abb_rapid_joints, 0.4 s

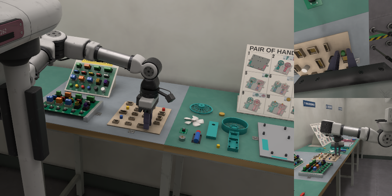R joints -10 100 97 104 82 82 0, 617 -325 822, 0 1 -100, -100 4 0, 22. Torso joints 559. Camera -449 -550 1427, 89 19 -41, 23 -97 5
MoveAbsJ [-10.5,99.7,96.7,103.9,82.0,81.9,0.3], vmax, fine, tool0;
g_MoveTo 21.6;
Set_torso [558.9];

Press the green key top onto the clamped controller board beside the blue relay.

MoveAbsJ [-10.5,99.6,96.9,104.0,82.1,81.8,0.3], vmax, fine, tool0;
g_MoveTo 0.0;
